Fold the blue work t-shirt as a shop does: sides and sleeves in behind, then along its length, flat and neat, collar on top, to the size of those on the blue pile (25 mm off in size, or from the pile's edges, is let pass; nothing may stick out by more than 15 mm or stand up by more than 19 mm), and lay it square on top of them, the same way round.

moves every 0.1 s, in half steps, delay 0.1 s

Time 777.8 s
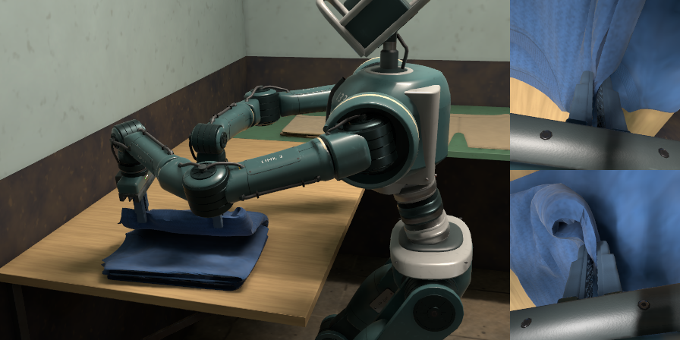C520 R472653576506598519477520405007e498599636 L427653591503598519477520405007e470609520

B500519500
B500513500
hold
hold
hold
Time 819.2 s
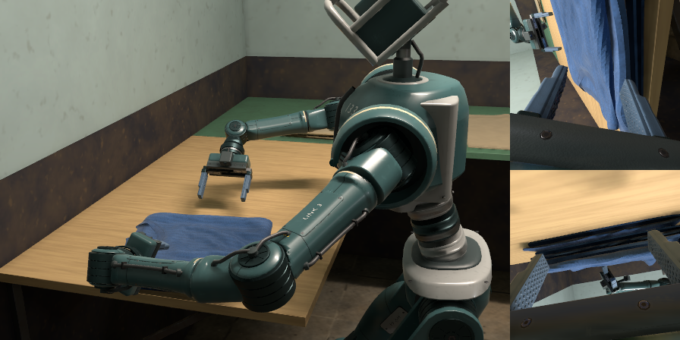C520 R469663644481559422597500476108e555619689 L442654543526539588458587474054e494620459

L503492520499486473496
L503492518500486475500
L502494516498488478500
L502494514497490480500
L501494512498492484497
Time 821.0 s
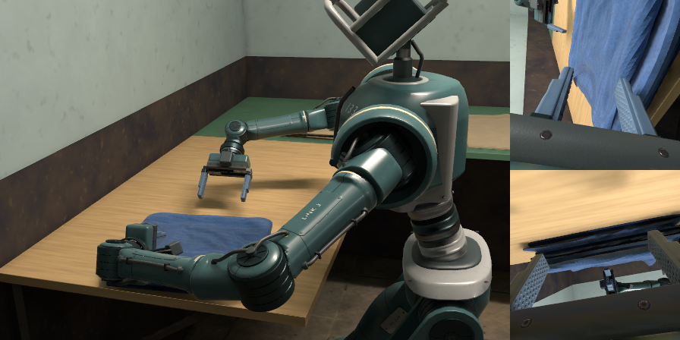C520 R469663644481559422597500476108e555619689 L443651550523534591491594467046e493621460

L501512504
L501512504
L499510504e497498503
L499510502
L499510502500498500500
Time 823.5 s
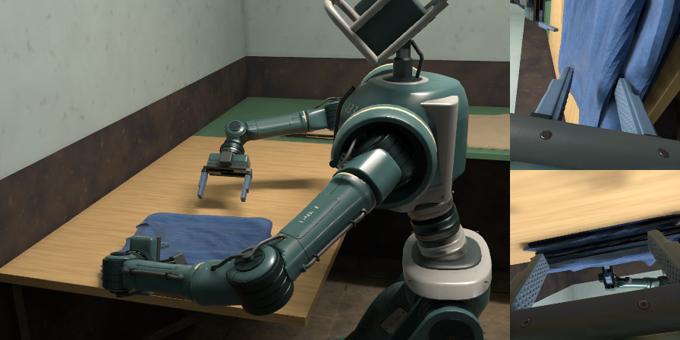C520 R469663644481559422597500476108e555619689 L444658553522534591492594467046e493623462

L502502508
L502500508
L503500510500502500500
L503500510
L502502506
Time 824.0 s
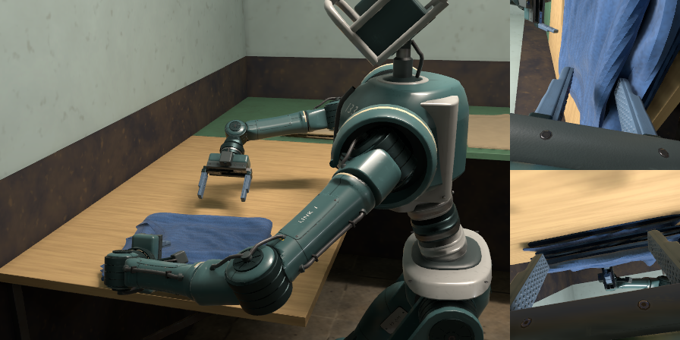C520 R469663644481559422597500476108e555619689 L445659556523534591491594467046e492624463

L501502504
hold
L501500502
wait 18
L501500502
L501500504
L502502508
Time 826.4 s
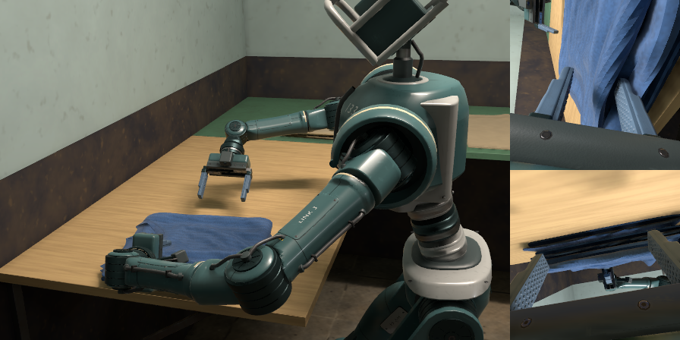C520 R469663644481559422597500476108e555619689 L445659557523534591492594467046e492624464

L503502510
L503502510
L502502508
L502500508
L501500510
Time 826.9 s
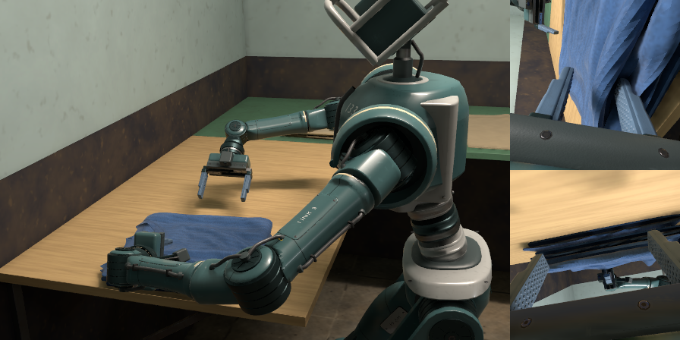C520 R469663644481559422597500476108e555619689 L445659559523534591492594467046e492624464

L500502508
L502502506500498500500
hold
hold
hold
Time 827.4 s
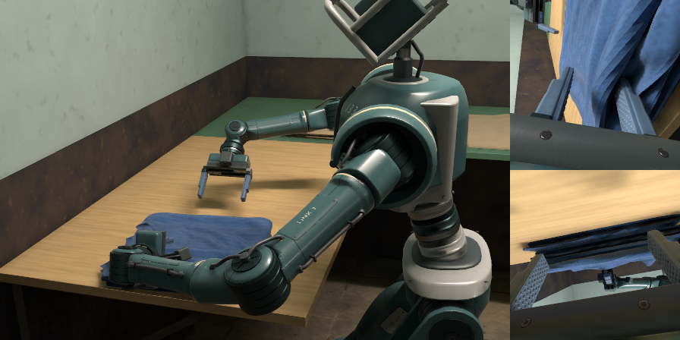C520 R469663644481559422597500476108e555619689 L446659560522534591492594467046e492625464

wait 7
L500498500
L500494500
L499490498
L499486496502502499500
L497486490
L496490485
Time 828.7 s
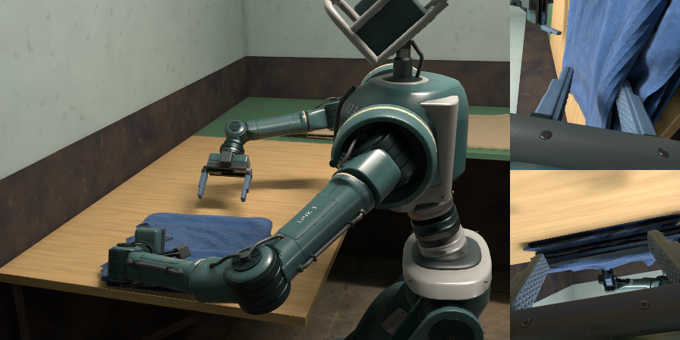C520 R469663644481559422597500476108e555619689 L446657559523534591492594467046e492624464

L495494481
L495496481
L495496481
L495496481
L493496483e500488494
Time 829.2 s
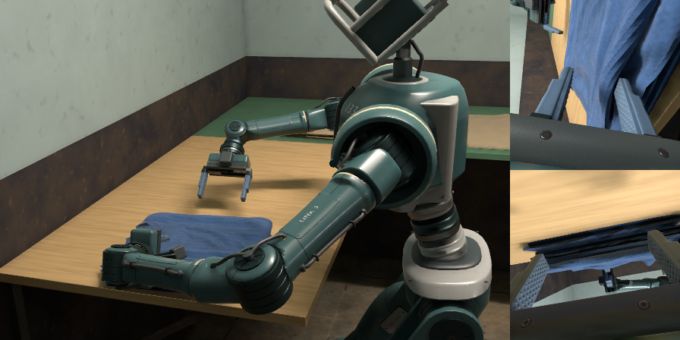C520 R469663644481559422597500476108e555619689 L444655554523534591492594467046e493623462

L493494483
L493494481
L493496481
L491496484
L493496488
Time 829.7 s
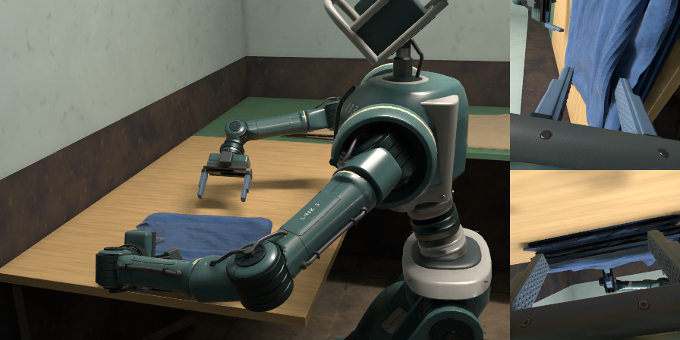C520 R469663644481559422597500476108e555619688 L442654549523534591492594467046e493621461

L495498491
L496498493
hold
hold
hold
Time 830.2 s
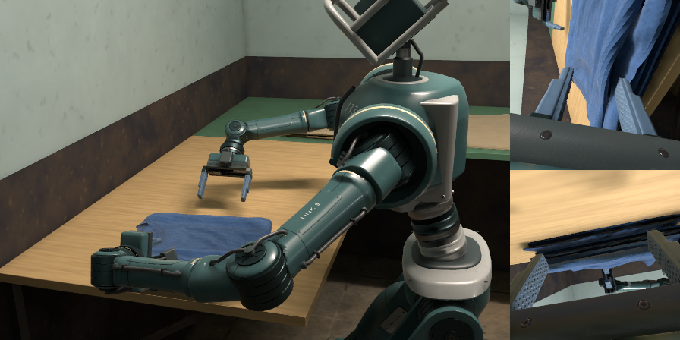C520 R469663644481559422597500476108e555619688 L441653547523534591492594467046e493620461

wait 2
L500496500
L502492501
L503486503
L503482505
L505478509498498501500
L505478511
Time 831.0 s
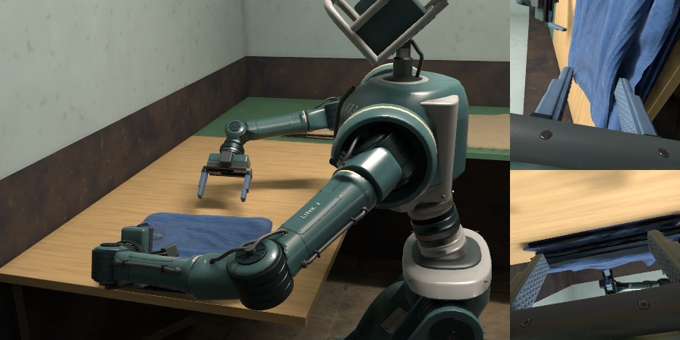C520 R469663644481559422597500476108e555619688 L442650548523534591492594467046e493619459

L507484517
L508494523
L509500527
L509502527
L509502527
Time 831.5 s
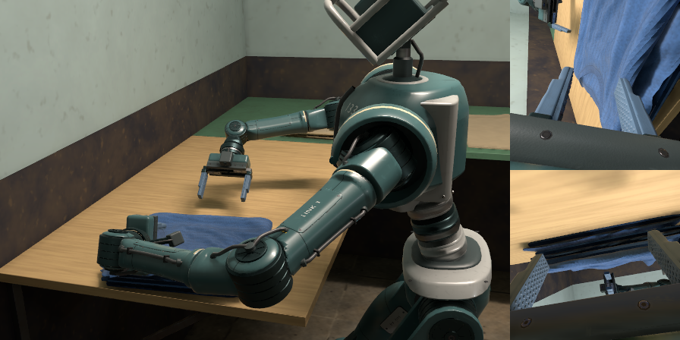C520 R469663644481559422597500476108e555619688 L444647553522535591492594466046e493619460

L507504525
L506508523
L505514519
L503518512
L502520508
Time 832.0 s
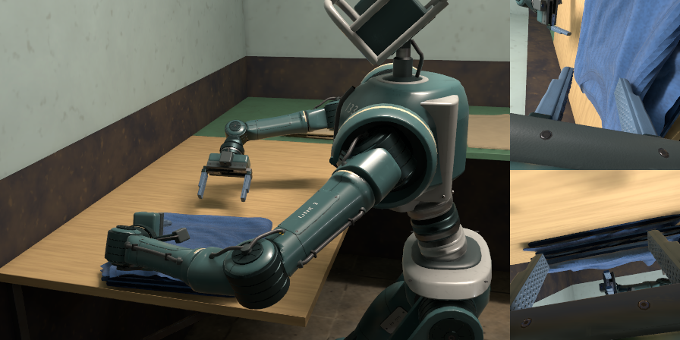C520 R469663644481559422597500476108e555619688 L446649559522534591492594467046e492621462

L501516504
L501512502
hold
hold
hold
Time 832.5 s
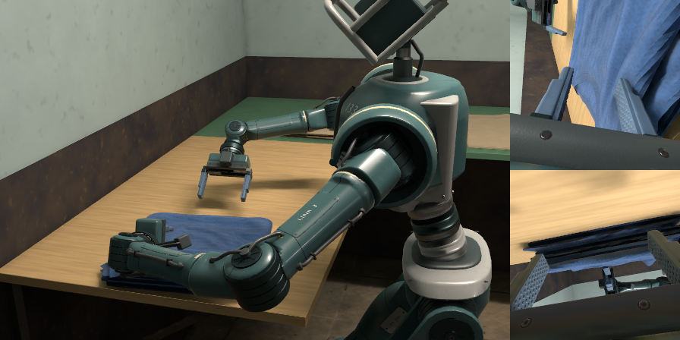C520 R469663644481559422597500476108e555619688 L446653561523534591492594467046e492622463

L498502501
L498504501e494496502
L498506501
L498508501
L500510500
L500510500
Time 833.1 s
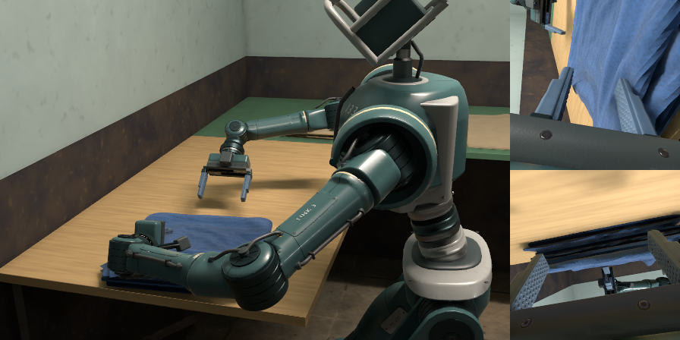C520 R469663644480559422597500476108e555619689 L446654561522534591492594467046e491623464

L501510502
L501512502
L501512502
L500508500
L500506500
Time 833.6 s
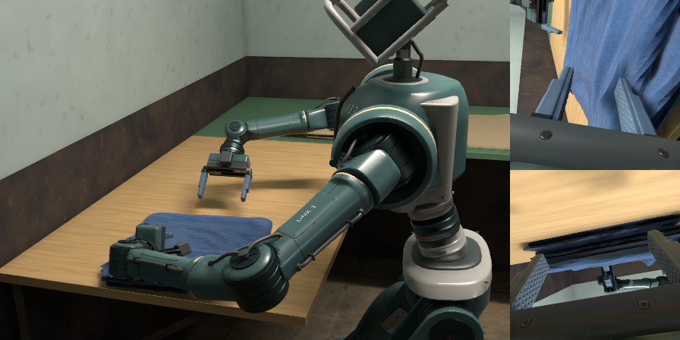C520 R469663644480559422597500476108e555619689 L446657561522534591492594467046e491624464

hold
hold
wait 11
L502502499
L502504501
L501504502499502498500
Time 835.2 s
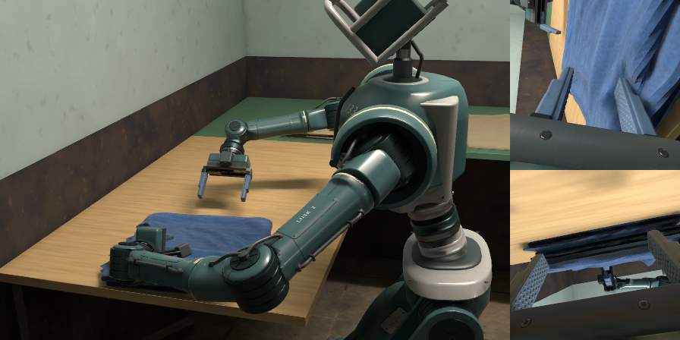C520 R469663644481559422597500476108e555619689 L446657561522534591492594467046e491624464

L500504500
L502504499
L502506499
L502504499500500500500
hold
L500504500
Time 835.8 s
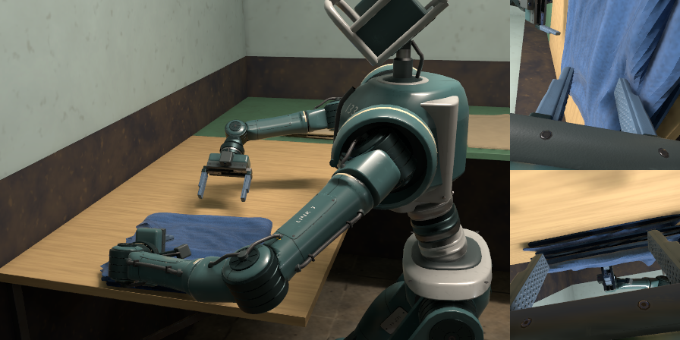C520 R469663644480559422597500476108e555619689 L446658561523534591492594467046e491624465

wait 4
L502500499
L502494499
L502488499
L500480500
L497474497
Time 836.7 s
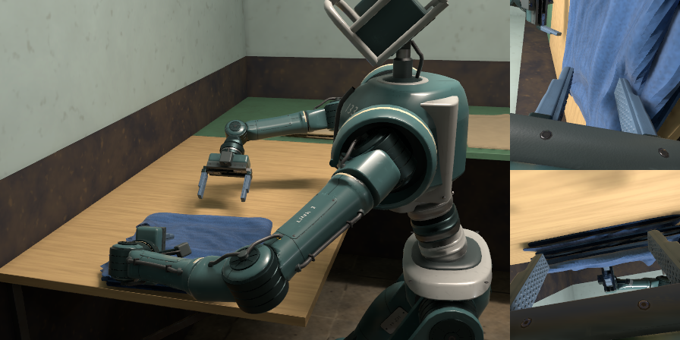C520 R469663644481559422597500476108e555619689 L446656561523534591492594467046e491623464

L495472495
L487474491
L480478487
L477484485
L476488486
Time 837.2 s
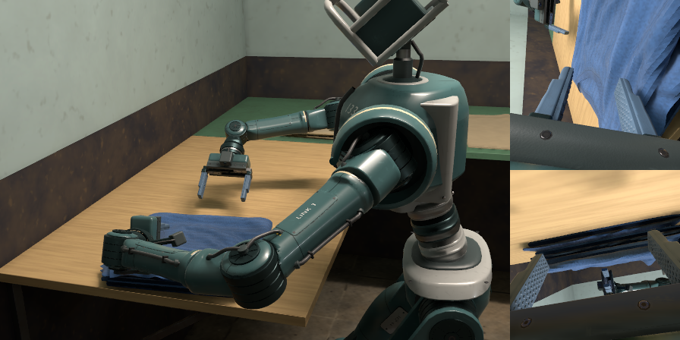C520 R469663644481559422597500476108e555619689 L443650559523534591492594467046e490621464

L472492487
L472496489
L471498491
L469500494501498502500e486492516
L470502496
